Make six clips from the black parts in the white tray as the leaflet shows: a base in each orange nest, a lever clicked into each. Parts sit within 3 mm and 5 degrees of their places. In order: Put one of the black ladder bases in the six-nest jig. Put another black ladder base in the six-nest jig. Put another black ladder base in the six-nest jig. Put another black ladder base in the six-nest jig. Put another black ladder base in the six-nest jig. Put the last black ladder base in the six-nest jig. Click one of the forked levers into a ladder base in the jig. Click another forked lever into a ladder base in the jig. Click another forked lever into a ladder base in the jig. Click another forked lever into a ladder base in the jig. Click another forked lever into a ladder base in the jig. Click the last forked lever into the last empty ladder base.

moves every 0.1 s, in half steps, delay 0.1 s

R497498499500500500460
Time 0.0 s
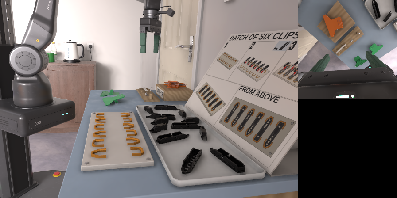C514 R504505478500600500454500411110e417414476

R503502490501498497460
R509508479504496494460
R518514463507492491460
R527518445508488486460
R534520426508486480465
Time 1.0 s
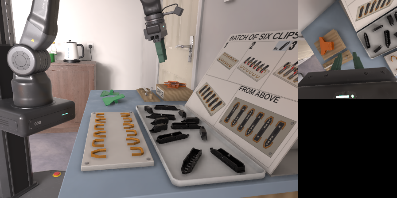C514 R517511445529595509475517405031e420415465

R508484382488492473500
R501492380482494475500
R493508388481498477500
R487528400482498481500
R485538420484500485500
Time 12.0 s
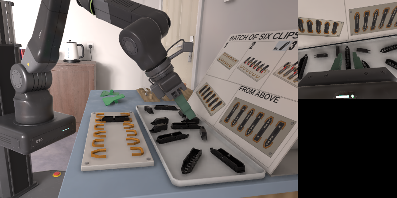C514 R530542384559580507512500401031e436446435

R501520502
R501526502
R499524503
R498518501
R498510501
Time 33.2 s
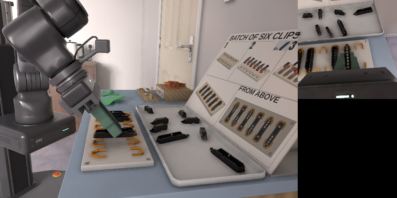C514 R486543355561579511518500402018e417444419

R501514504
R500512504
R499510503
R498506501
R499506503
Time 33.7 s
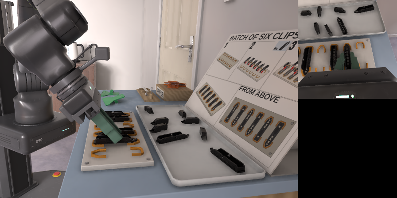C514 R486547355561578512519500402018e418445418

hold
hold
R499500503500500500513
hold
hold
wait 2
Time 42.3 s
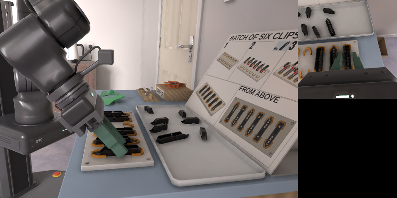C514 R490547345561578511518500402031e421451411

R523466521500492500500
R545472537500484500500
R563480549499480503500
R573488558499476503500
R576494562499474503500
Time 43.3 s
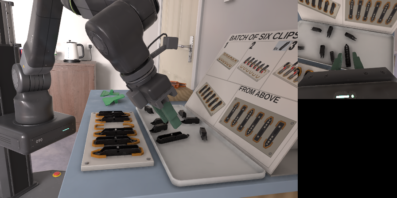C514 R517541365553580528547500412031e435454418

hold
R499498503
hold
hold
R499510503498500501500
R499520503
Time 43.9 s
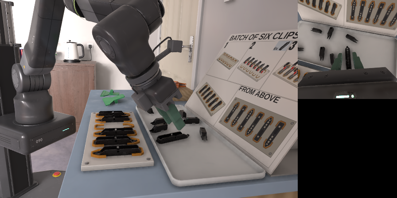C514 R518542366552580529548500412031e436455417

R501524502
R499524503
R499518503
R501510502
hold
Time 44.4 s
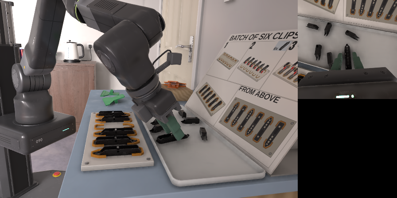C514 R518548366552580529548500412031e438457416

hold
R498498501
hold
R499498503500500500469
R499498503
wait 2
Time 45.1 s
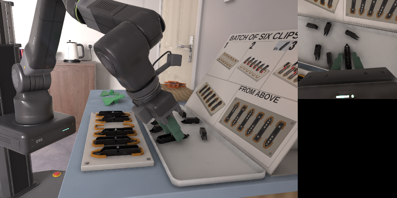C514 R518549366552580529548500412029e438457416

hold
hold
R499496503
R499482503
R494466502
R477460508500504500500
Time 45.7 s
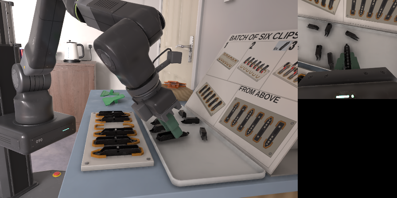C514 R518546366552580529548500412018e438457416

R457464516500512500500
R430472524500518500500
R410482529500522500500
R403492531500524500500
R404500533500524500500
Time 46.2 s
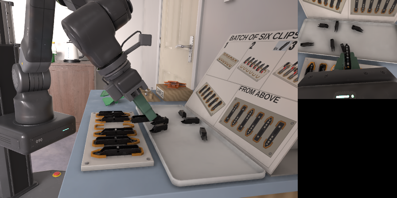C514 R501539372557580520534500406018e425444425

R415508529501520502500
R432512523501516502500
R456516514501512502500
R477514508498506501500
R491508505
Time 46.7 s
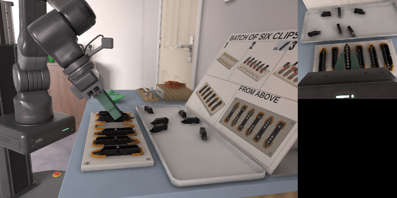C514 R483542378559580511518500402018e412436434

hold
hold
R498506501
R497514499502502499500
R497516499
R498514501
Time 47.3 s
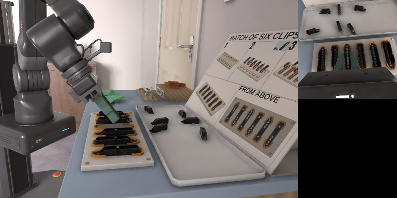C514 R482545378559580511518500402018e412436434

R499512503
R501508502
hold
hold
hold
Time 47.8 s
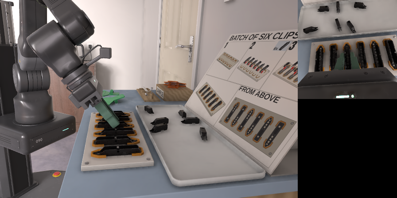C514 R482547378559580511518500402018e413437432

R501498502
hold
hold
hold
R498498501500500500510
R498498501500500500508
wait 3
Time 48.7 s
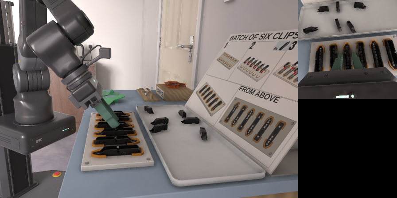C514 R482547377559580511518501402028e413437432

hold
R499494503
R499482503
R504470505500498500500
R519468512500494500500
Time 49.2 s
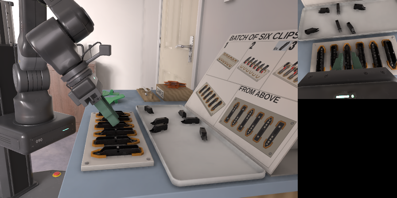C514 R482545377559580511518500402026e413437433

R539472520498490501500
R561478527498484501500
R576486534499482503500
R581496536499480503500
R576502534501482502500
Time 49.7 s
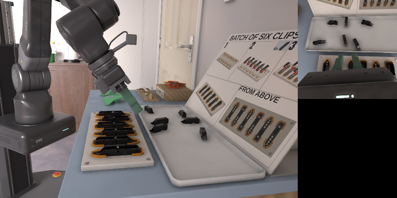C514 R498539384556581518530500405026e417437435

R564506528501486502500
R546508521498488501500
R526510514500492500500
R512508508500496500500
R503504503
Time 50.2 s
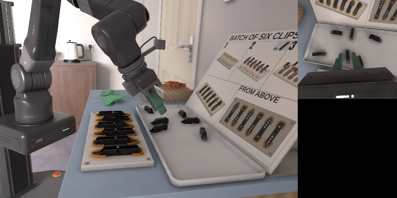C514 R511542390552582524541501409026e428442434

hold
hold
hold
R499506503
R501514502
R500518500
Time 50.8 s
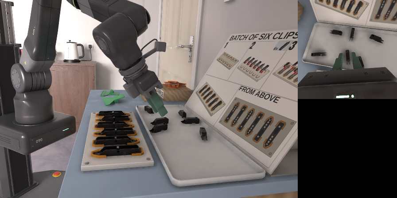C514 R512543390552582524542500409026e428442434

R498518501
R498514501
R499506503
R499502503499500498500
hold
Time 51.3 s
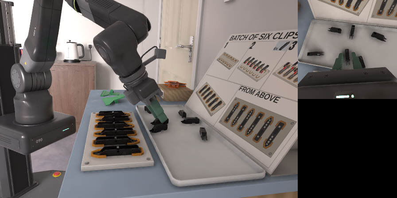C514 R512547390552582524542500409026e430444432

hold
hold
R498498501500500500474
hold
hold
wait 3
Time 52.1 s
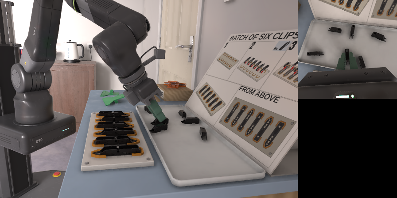C514 R512547390552582524542500409010e430444432

R501490502
R501476502
R492466501500502500500
R477462500500506500500
R456466501500510500500
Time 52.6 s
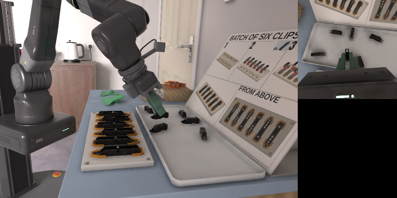C514 R511542390553582523540500408010e428442434

R434474501500516500500
R421486499500520500500
R416496497500520500500
R425504498501518502500
R439508501501514502500
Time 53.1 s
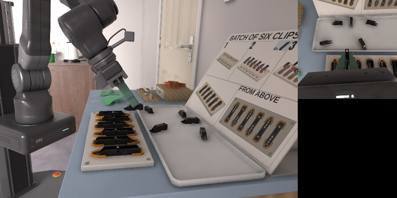C514 R491538389556582514525500403010e414434441

R458512501500510500500
R477512500500506500500
R489510500
R496504501
hold
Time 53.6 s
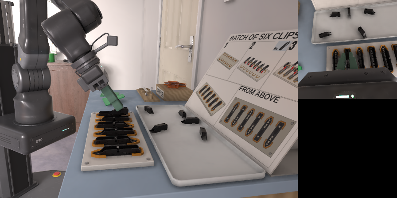C514 R483540389557582511518500402010e409433443

hold
R499506503498502501500
R497512503
R499510503
R498506501
R498504501
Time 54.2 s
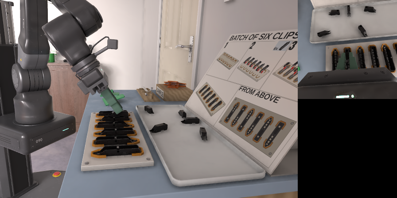C514 R483543389556582510517500402010e410433442

R500504500
R499506498
hold
R500504500
R500504504
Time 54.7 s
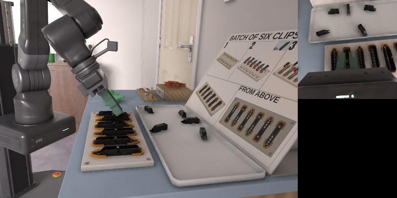C514 R483544389556582510517500401010e410433442

hold
hold
hold
R498506501
R498514501
R498518501
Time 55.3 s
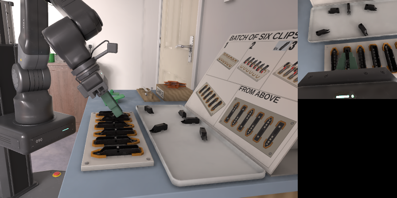C514 R483545389557582510517499402010e411433441

R498524501
hold
hold
R501516502
R501508502
R501504502
